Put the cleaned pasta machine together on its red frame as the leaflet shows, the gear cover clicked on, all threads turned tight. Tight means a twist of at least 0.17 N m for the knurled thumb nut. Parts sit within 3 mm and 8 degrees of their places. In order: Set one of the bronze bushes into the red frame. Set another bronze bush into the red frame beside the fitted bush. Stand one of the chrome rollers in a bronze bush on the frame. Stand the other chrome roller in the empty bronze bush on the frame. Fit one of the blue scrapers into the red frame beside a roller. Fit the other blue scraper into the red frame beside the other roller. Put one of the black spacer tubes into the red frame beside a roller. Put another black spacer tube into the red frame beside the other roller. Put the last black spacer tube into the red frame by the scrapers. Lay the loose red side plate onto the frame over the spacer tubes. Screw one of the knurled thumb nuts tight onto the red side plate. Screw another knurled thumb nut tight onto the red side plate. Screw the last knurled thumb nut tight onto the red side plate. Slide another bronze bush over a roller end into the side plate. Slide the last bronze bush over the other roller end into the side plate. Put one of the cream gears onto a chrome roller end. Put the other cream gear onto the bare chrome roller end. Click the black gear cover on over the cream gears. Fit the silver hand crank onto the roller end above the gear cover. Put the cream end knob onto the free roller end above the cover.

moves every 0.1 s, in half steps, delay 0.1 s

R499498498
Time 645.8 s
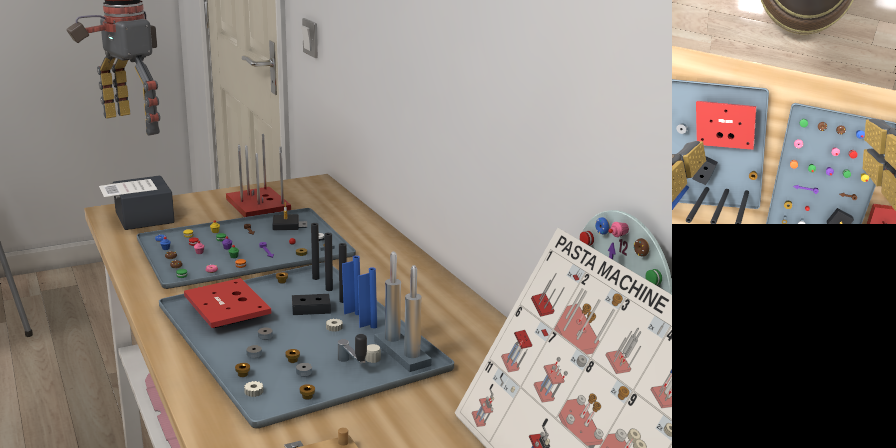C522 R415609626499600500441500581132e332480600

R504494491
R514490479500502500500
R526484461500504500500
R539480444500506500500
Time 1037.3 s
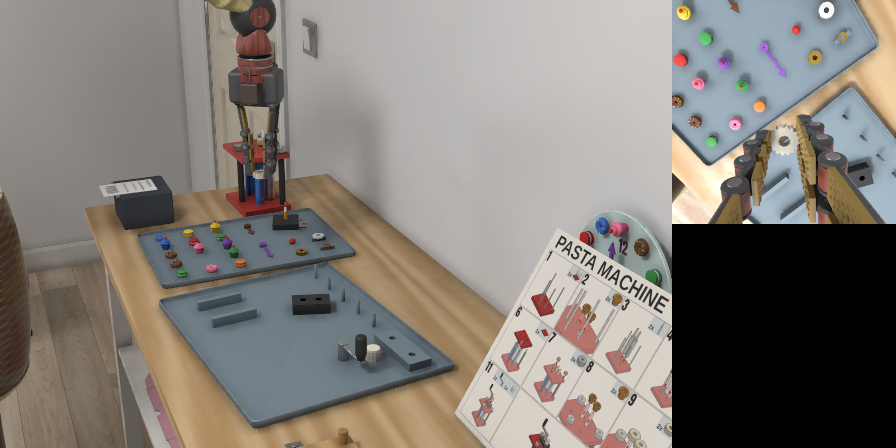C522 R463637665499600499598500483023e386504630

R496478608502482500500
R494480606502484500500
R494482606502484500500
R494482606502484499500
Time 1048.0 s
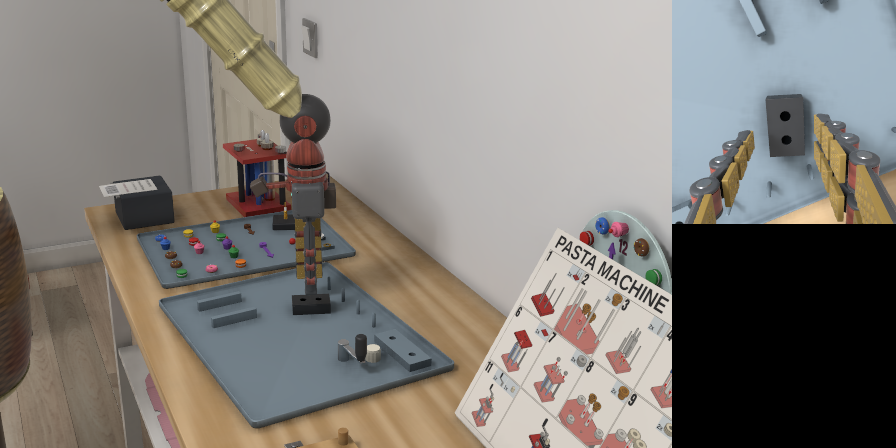C522 R487673611500600501493499600055e412528606

hold
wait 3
R497496503
R495496505
hold
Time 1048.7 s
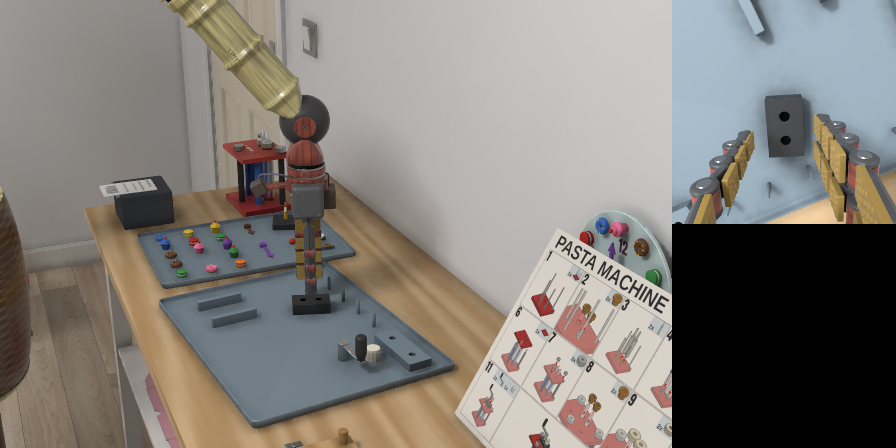C522 R487673612500600500493500600055e412528607

hold
hold
R500508500498498500500
R500520500
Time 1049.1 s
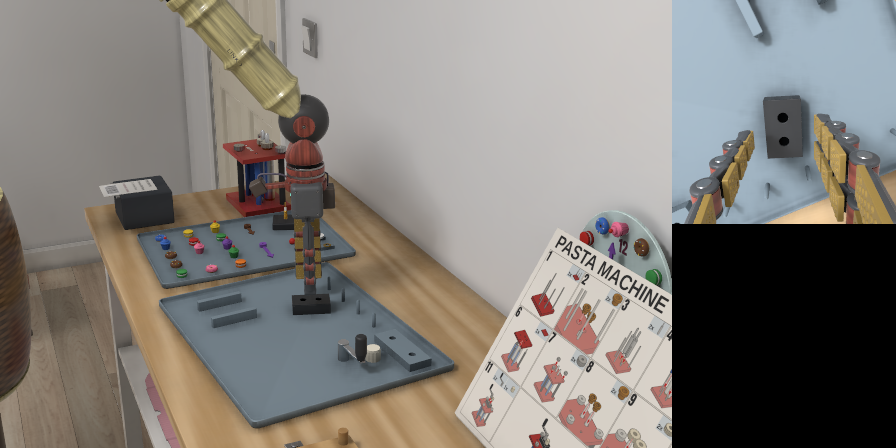C522 R487673612500600500492500600055e412529607

R498530500
R500530500
R496526499
R496518501
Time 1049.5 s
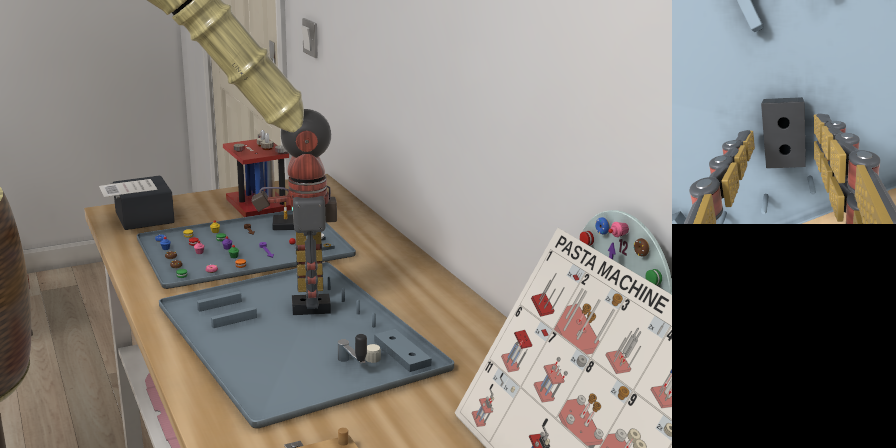C522 R487681612500600500492500600055e415534607

R498506501
hold
hold
R496496499500500500474
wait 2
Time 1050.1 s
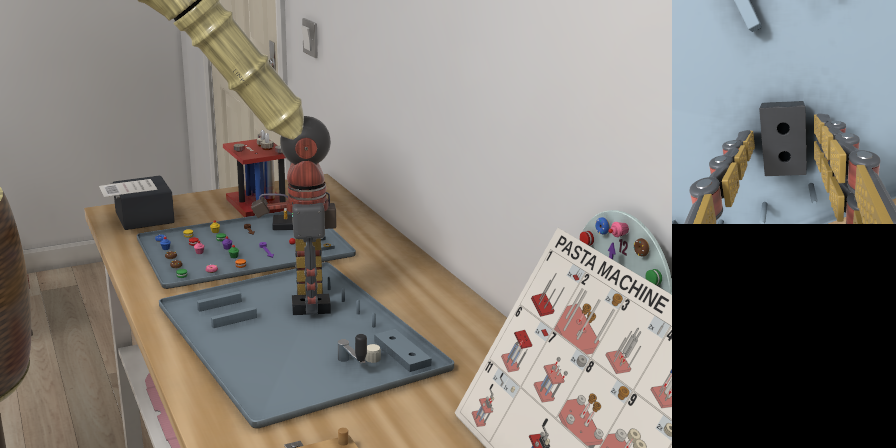C522 R487682612500600500492500600055e415534607

hold
hold
hold
hold
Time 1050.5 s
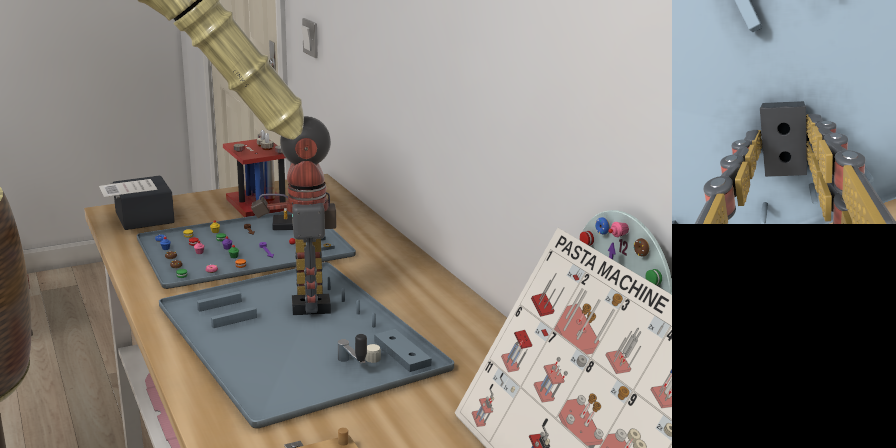C522 R487682612500600500492500600038e415534607

hold
hold
hold
R498494501
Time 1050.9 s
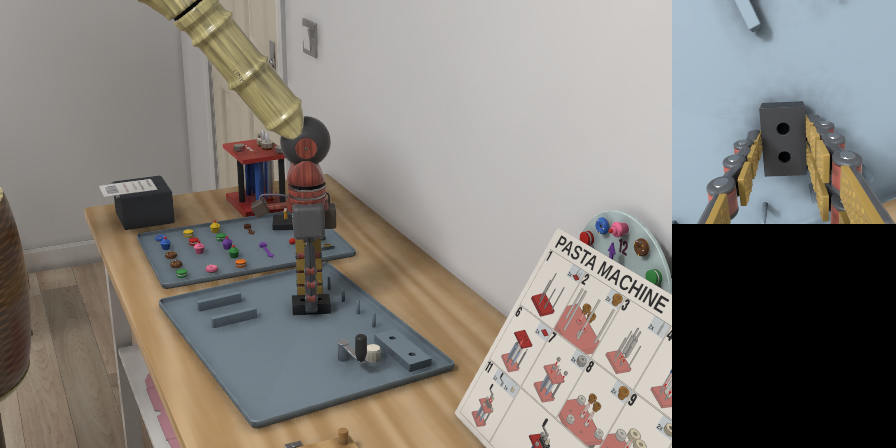C522 R487682612500600500492500600038e415534607

R498480501
R497462503500498500500
R494444515500494500500
R490432531500488500500
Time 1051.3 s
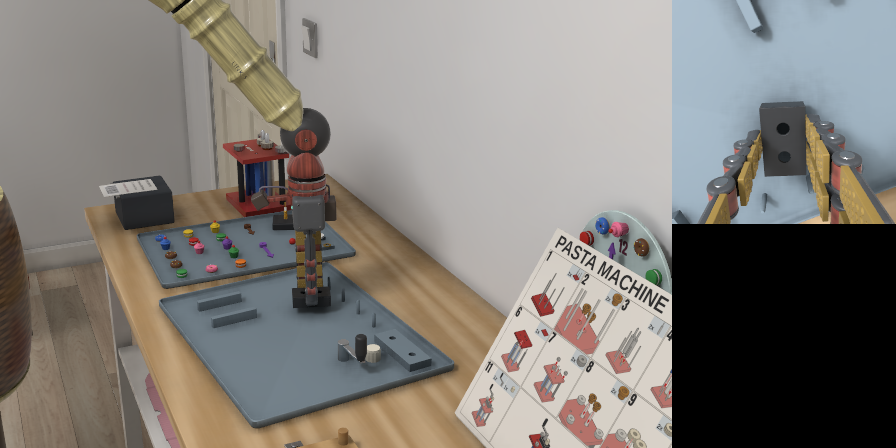C522 R487675613500600500490500600038e413530608

R487426552500480500500
R483426570500472500500
R479434583500466502500
R479438592501462502500
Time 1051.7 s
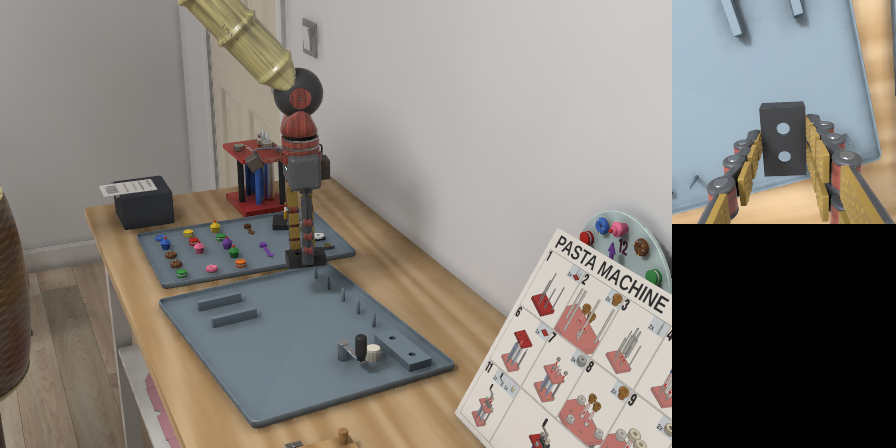C522 R484661627501600499471501596038e406520615

R478444596501462502500
R478450596502462500500
R478454596500462500500
R478456596500460500500
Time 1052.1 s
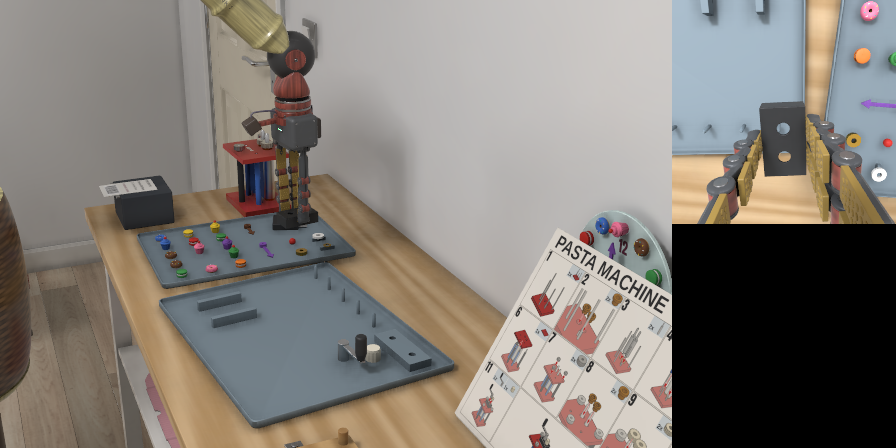C522 R480650647500600499445500584038e400515624

R478460596502460500500
R476462595502462500500
R477464593502462500500
R479466594502462500500
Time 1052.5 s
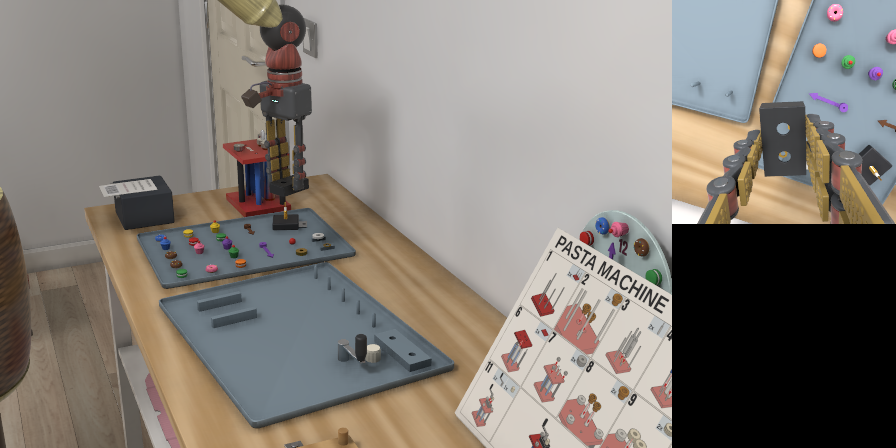C522 R475643668500600500423500564038e396512633

R479468594502462500500
R478470596500462500500
R479472594500462500500
R479474594502462500500
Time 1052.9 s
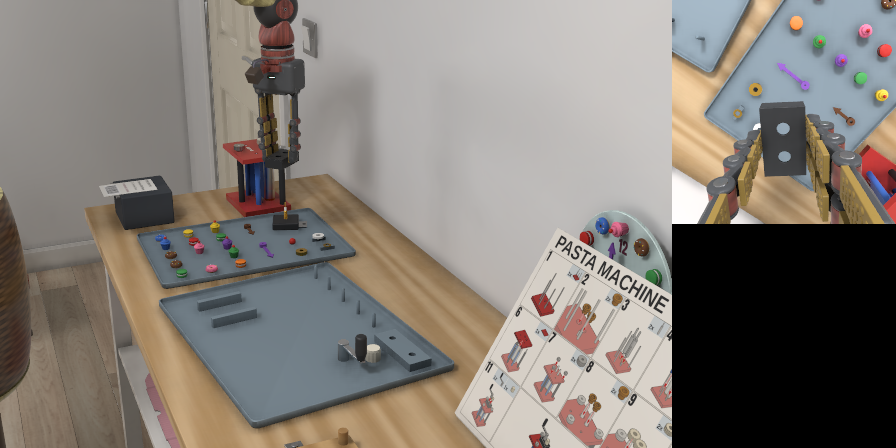C522 R471637688500600499408500540038e393513642

R479474594502460500500
R479474594502460500500
R477476591502462500500
R479478592502462500500
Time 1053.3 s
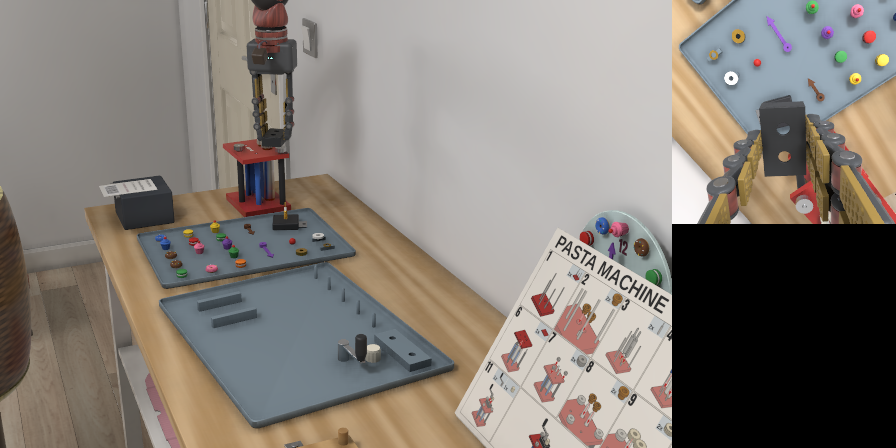C522 R467632709499600500401499511038e391516652

R479478592500462500500
R479480592500462500500
R480484590502462499500
R480486588502462499500
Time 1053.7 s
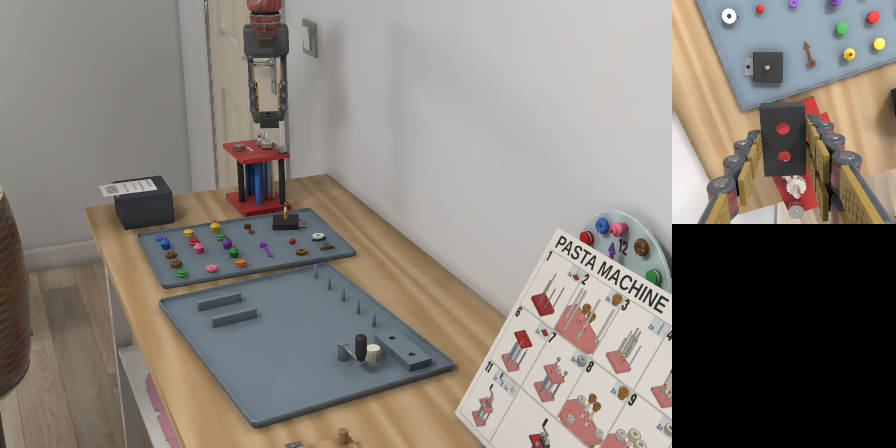C522 R463629729499600499402499483038e390522663

R480488580502466500500
R485492568502472500500
R489500551502478500500
R491508535502484500500
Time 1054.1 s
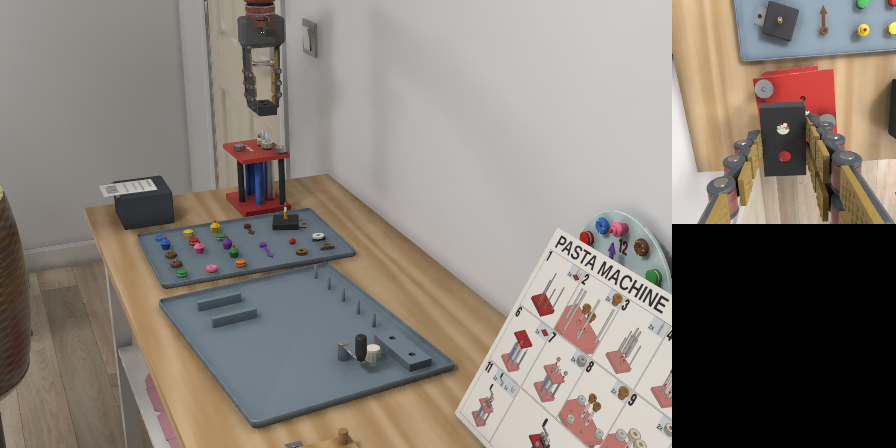C522 R460628745499600499408499462038e389530671

R494524517502490500500
R498538501
R499540496
R501528496
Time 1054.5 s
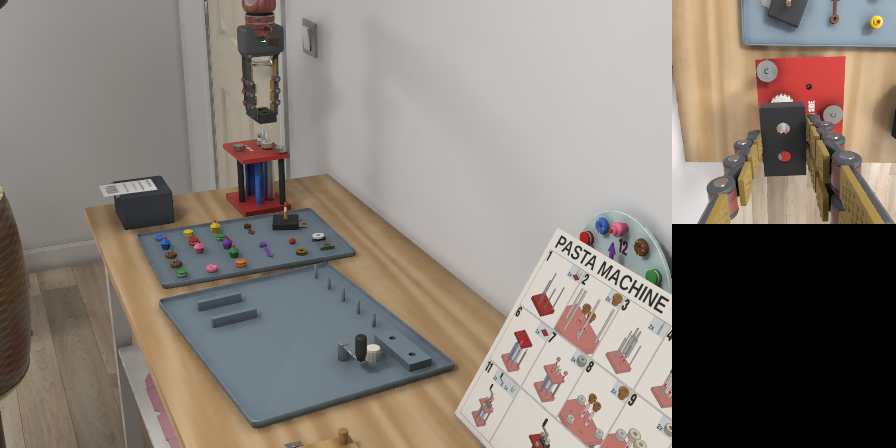C522 R459635748499600500409499458038e390534674

R499514496
hold
hold
hold
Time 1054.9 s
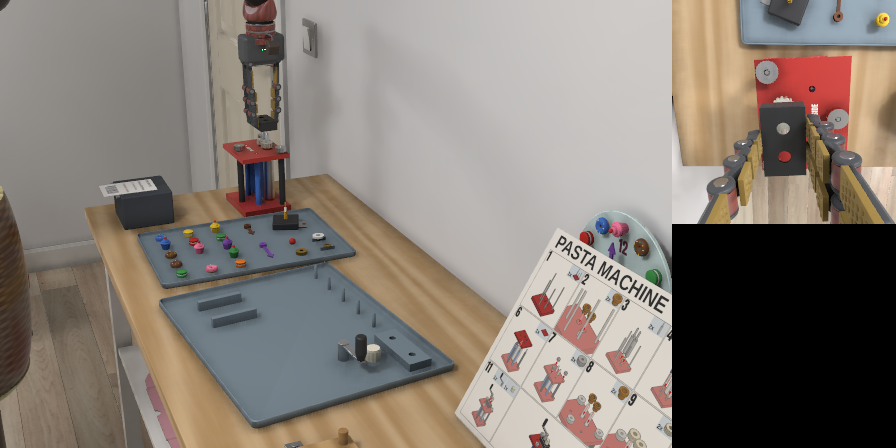C522 R459638748499600500409499458038e390535674

hold
R500496494
R500496492
hold
hold
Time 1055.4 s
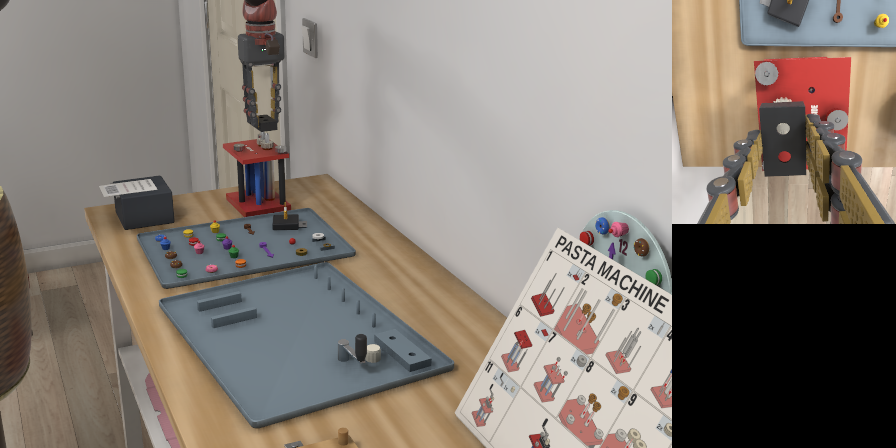C522 R459638747499600500409499458038e391535673

hold
R499498496
R499502496
R499506496
R499508498
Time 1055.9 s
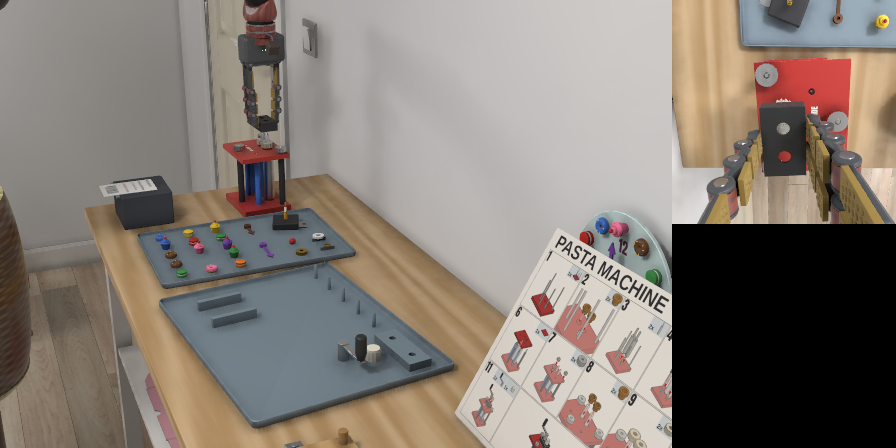C522 R459638747499600500409499458038e391535674

R499508498
R497508495
R499506496
R499506496
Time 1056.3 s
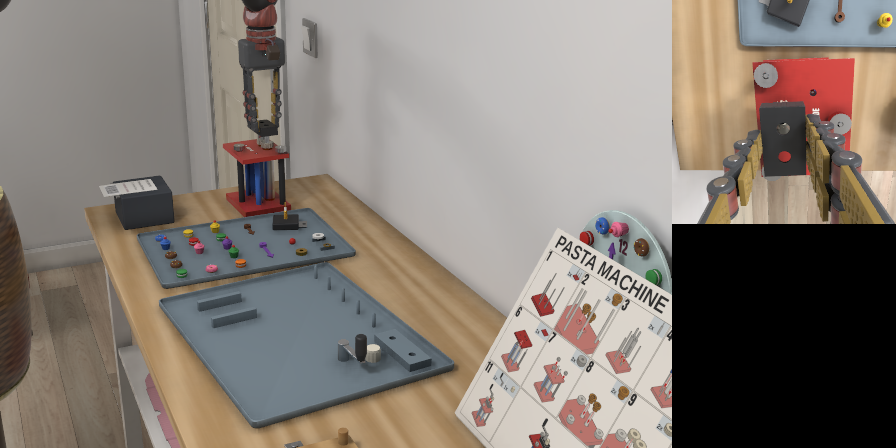C522 R459641747499600500409499458038e391536674

R499506498
R499508498
R499506498
R499506496
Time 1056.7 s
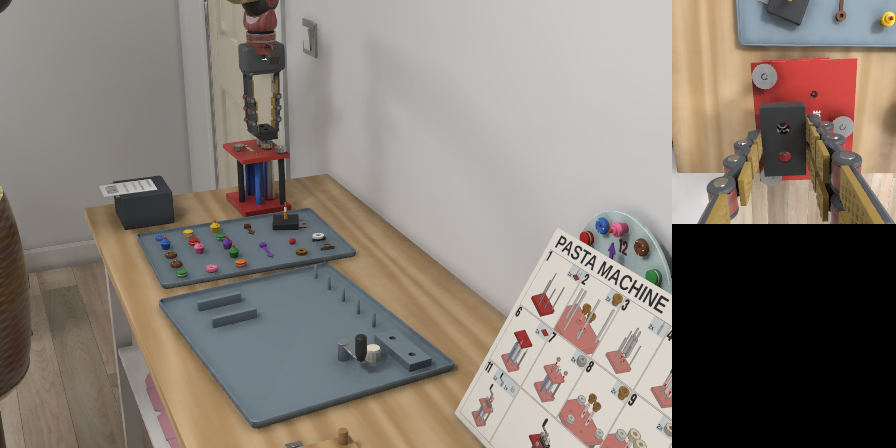C522 R459643747499600500409499458038e391538674

R499506496
R499508496
R499508496
R499506496
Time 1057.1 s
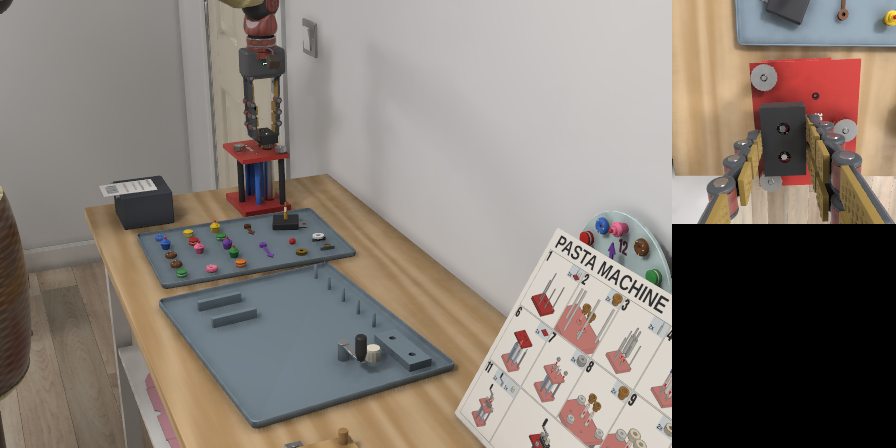C522 R459646747499600500409499458038e392539675

R499506496
R499506498
R499506498
hold
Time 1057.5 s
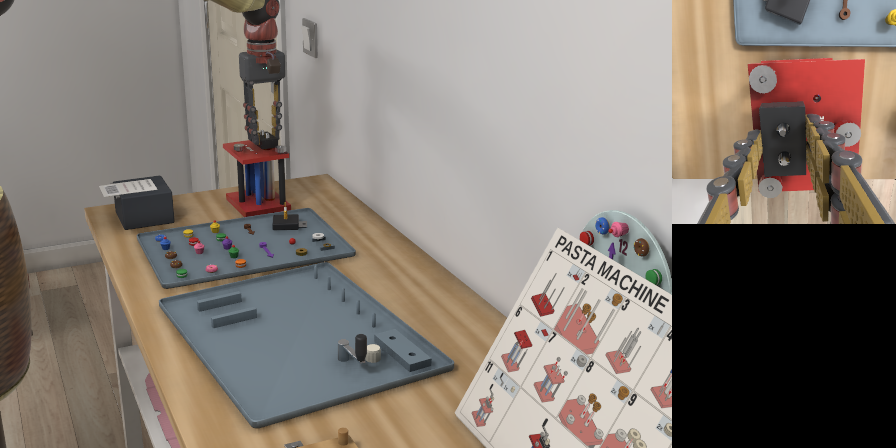C522 R459648747499600500409499458038e392540675

hold
hold
hold
hold
R499500496
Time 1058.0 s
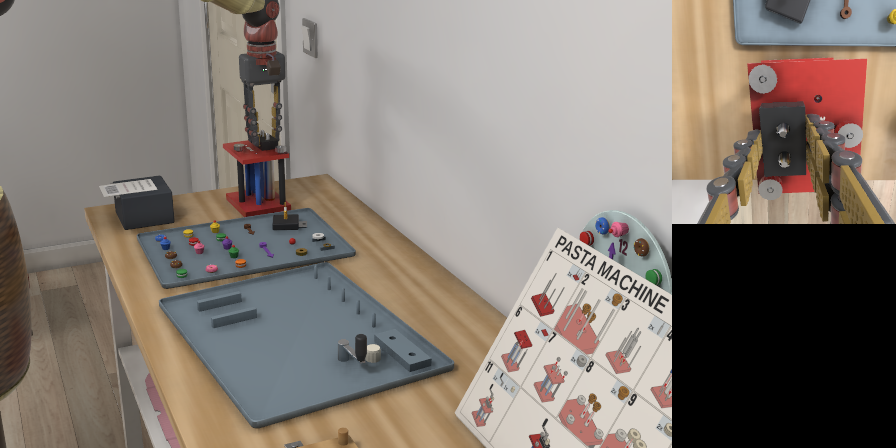C522 R459648747499600500409499458038e392540675

R499502496
R499504496
R497508495
R497510495
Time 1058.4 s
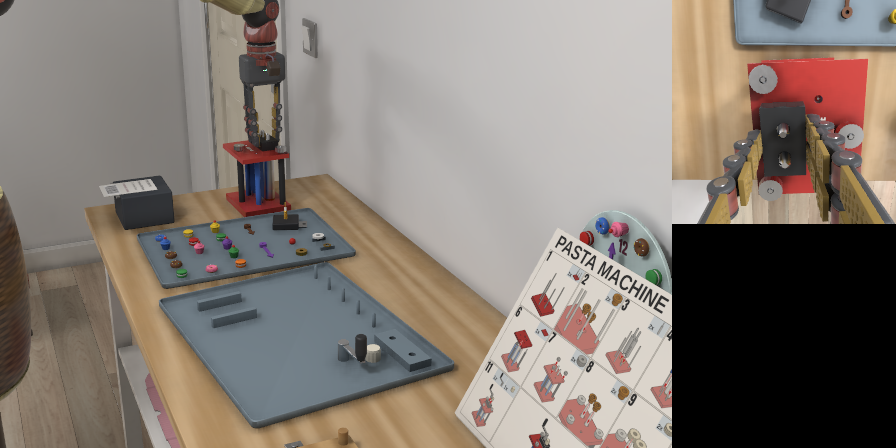C522 R459649747499600500409499458038e392540675

R497514495
R497518495
R497520495
R497524495
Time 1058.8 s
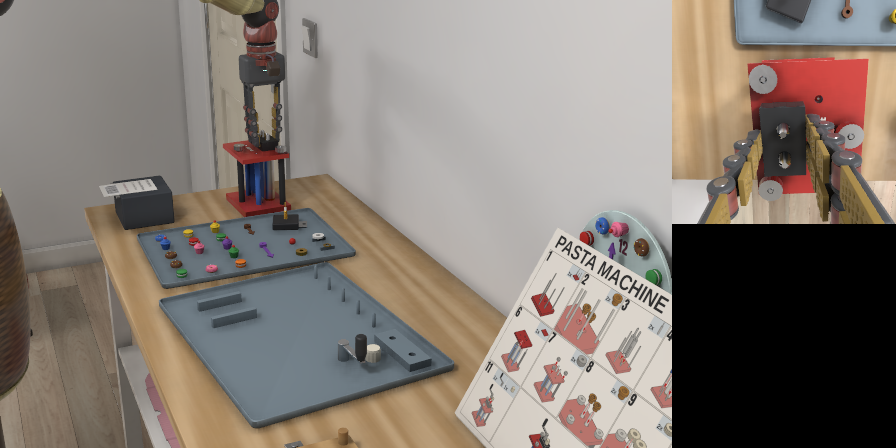C522 R459649747499600500409500458038e392541675

R497528495
R500496498500500500500
R499496498
hold
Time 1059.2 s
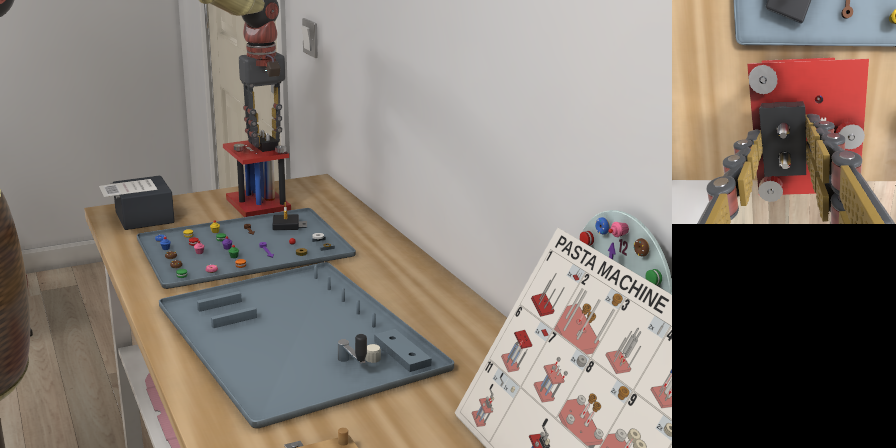C522 R459649747499600500409499458038e392541675

hold
hold
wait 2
R497496495
hold
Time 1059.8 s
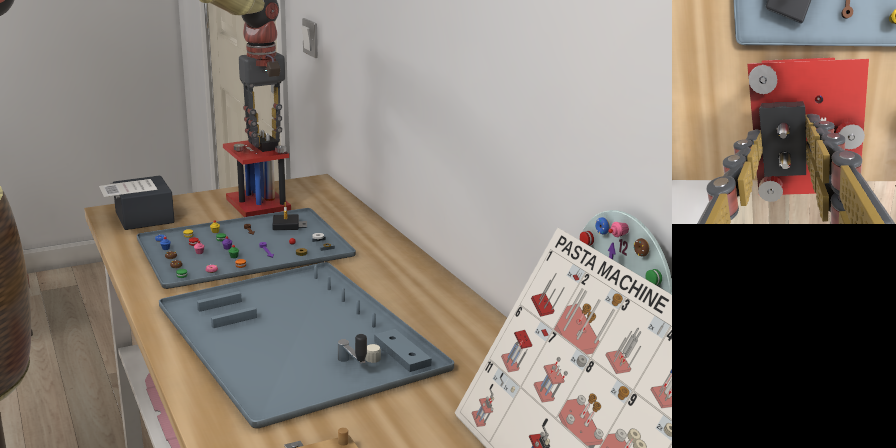C522 R459649747499600500409500458038e392540675

hold
R497494495
hold
R497492495
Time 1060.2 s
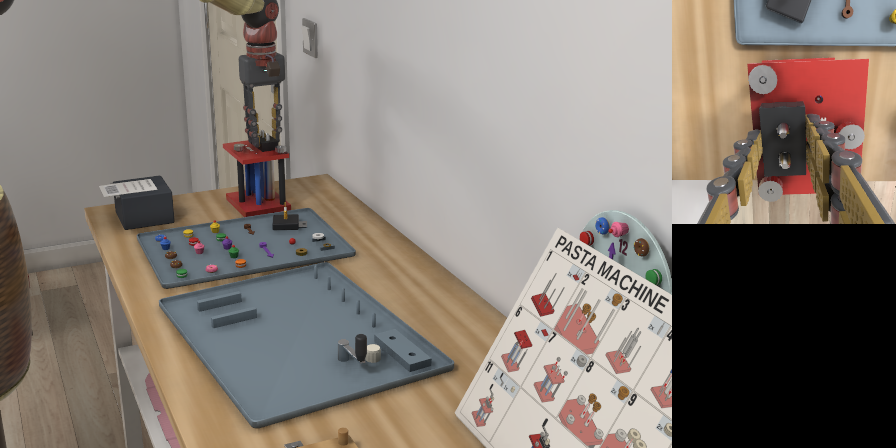C522 R459649747500600500409500458038e392539675

hold
R497496495
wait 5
R499496496
hold
hold
hold
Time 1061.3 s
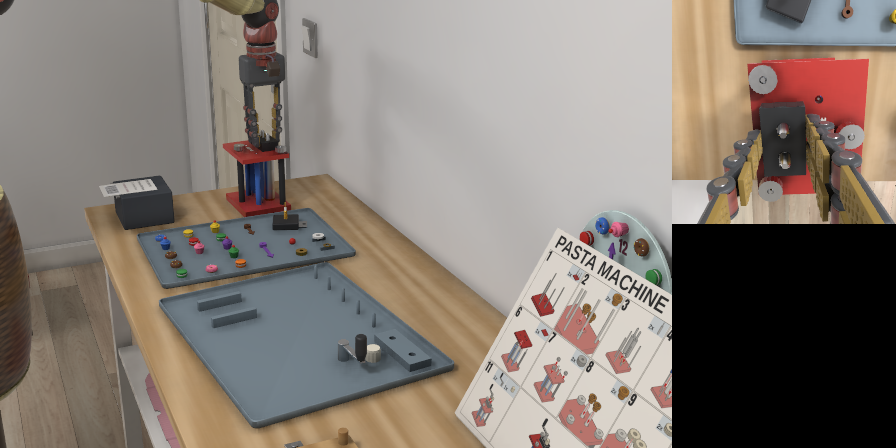C522 R459649747499600500409500458038e392540675

hold
hold
hold
hold
R499496496500500500510
R499496496500500500508
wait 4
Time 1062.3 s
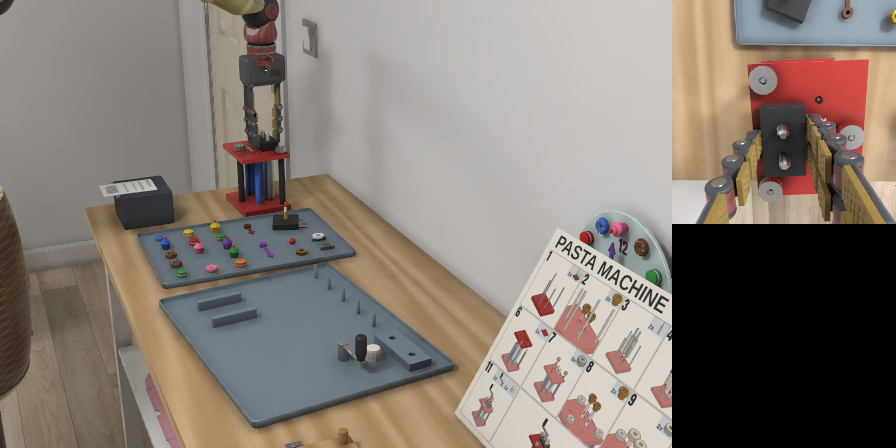C522 R459649747499600500409499458046e392540675

hold
R497484497
R497468497
R500454494
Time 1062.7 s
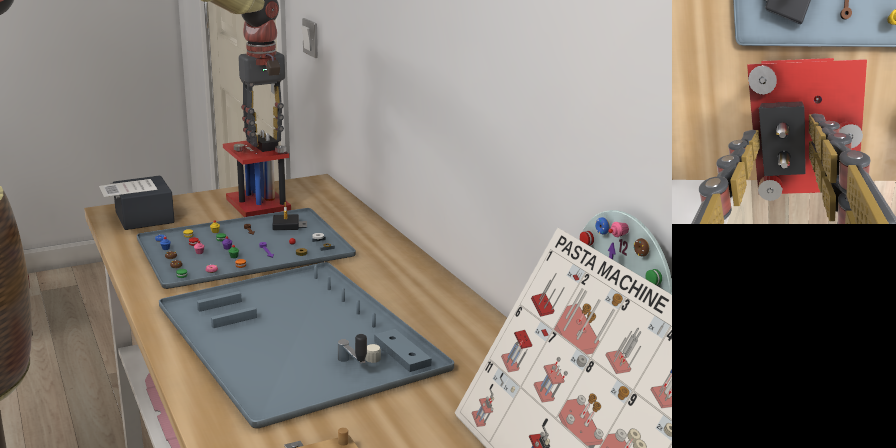C522 R459646747499600500409499458046e391538674

R501448488
R505452470
R511464449
R517472424
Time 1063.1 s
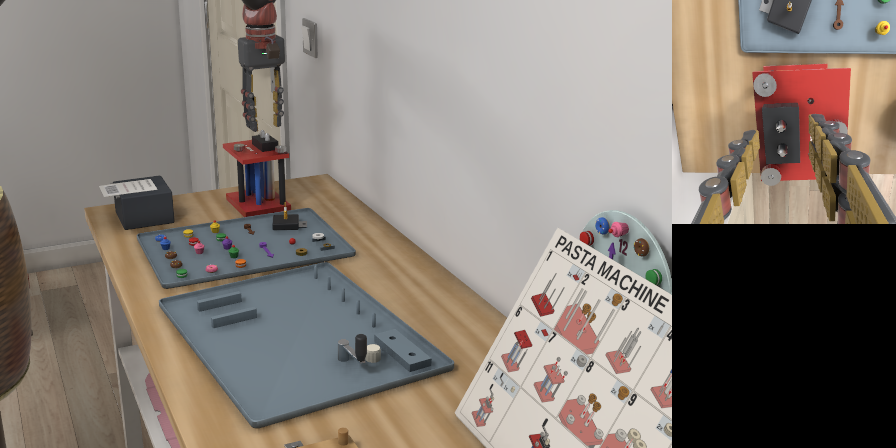C522 R460638741500600500409500458046e391531670

R519476406
R522482394
R523488390
R525492391
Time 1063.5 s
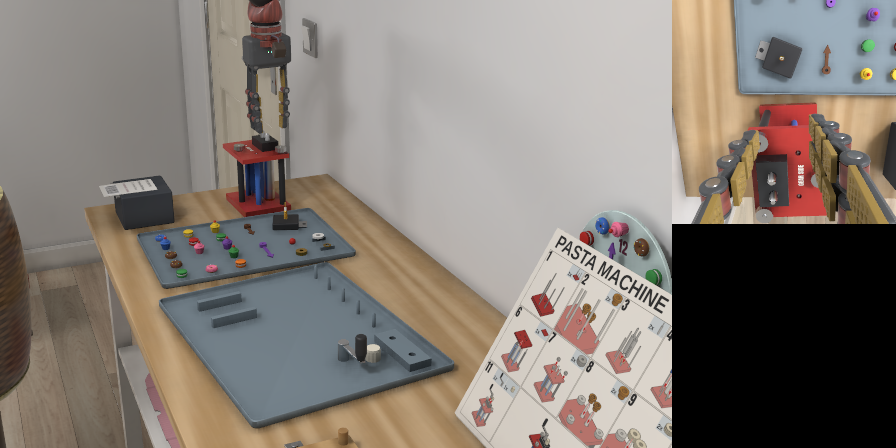C522 R465634720499600501409500458046e391521658

R525494391498498500500
R524494388
R524496388500498500500
R524498388
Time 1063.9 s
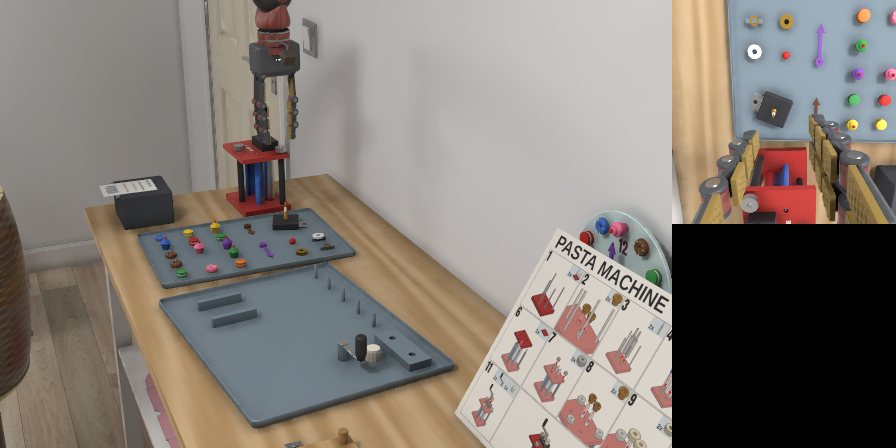C522 R471634697500600501410500456046e392514646

R524502388
R523504390
R525504391
R523504390498498501500
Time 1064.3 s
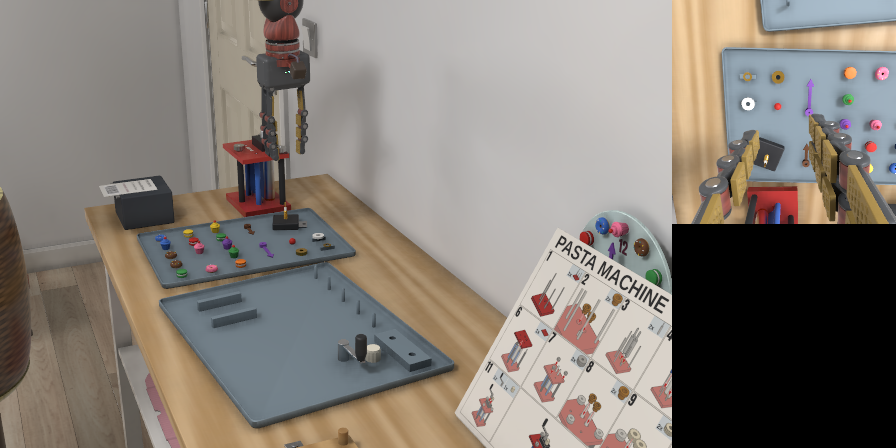C522 R476635674499600501410500456046e394511635

R523506390
R523506390
R523508390500500498500
R525510393
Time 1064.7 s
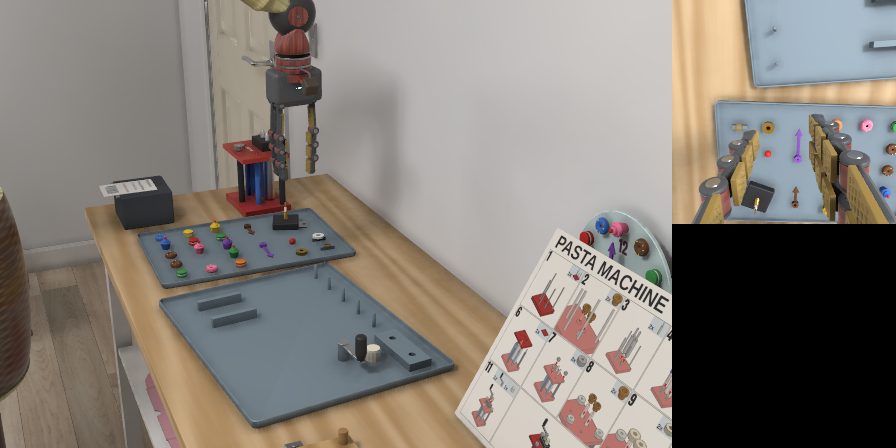C522 R482637650499600502411500455046e397510624

R523512392498498500500
R522514394
R522514394
R522514394500500500500
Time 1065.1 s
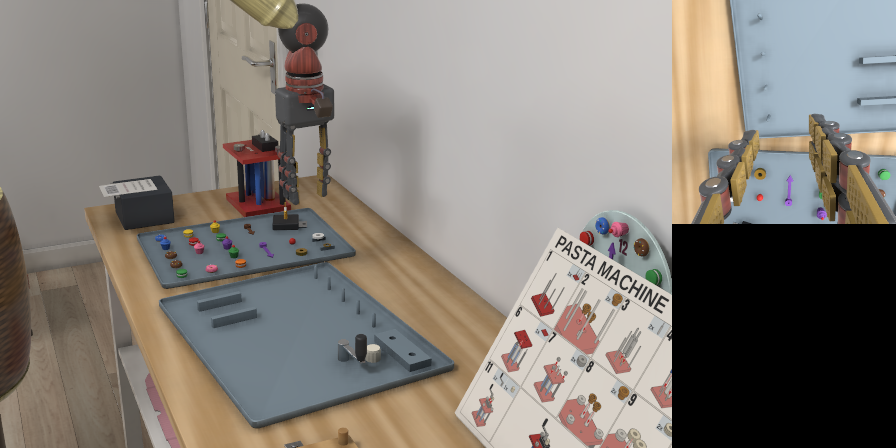C522 R487641627499600502411499454046e401512613

R522514394
R520518394
R520522396499498498500
R522524396
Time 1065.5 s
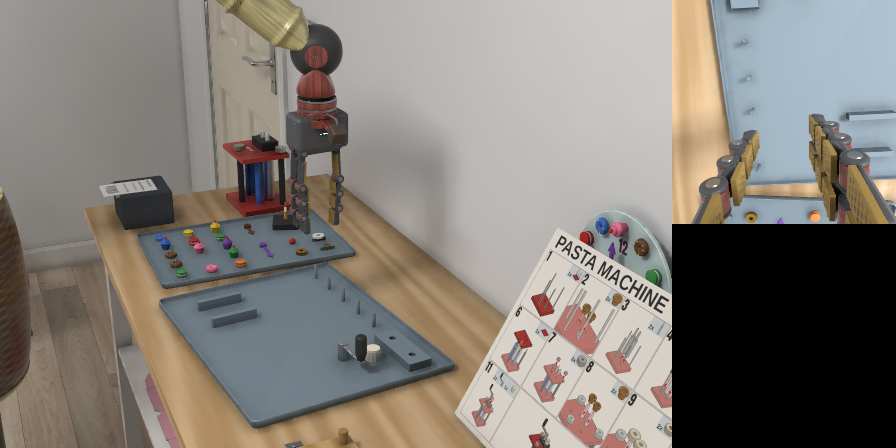C522 R493645604499600502411500454046e406516602

R521528398
R521532400
R520536402
R519542408
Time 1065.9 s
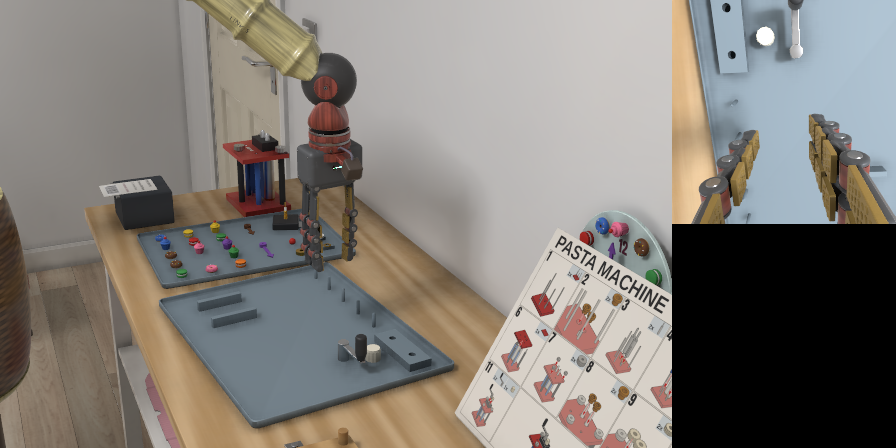C522 R498653582499600502411500453046e411524591

R516548419498498500500
R511554441
R507556465
R502548484
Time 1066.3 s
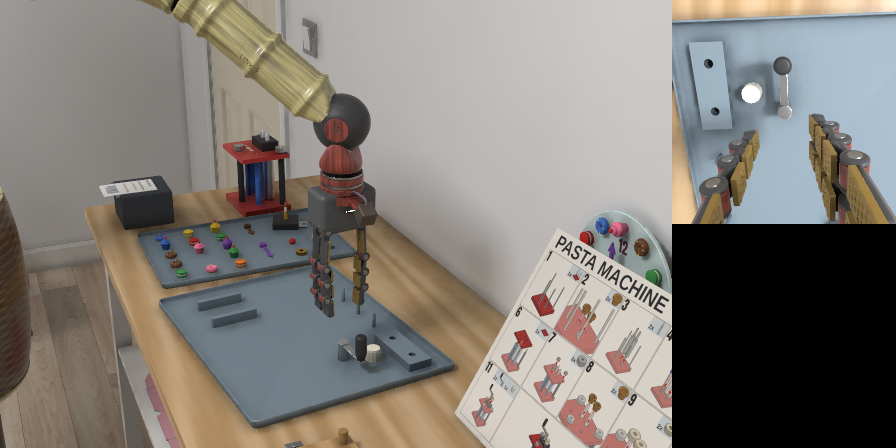C522 R501665569498600502412499453046e417535583

R497534495
R496516501500500498500
hold
R498496501
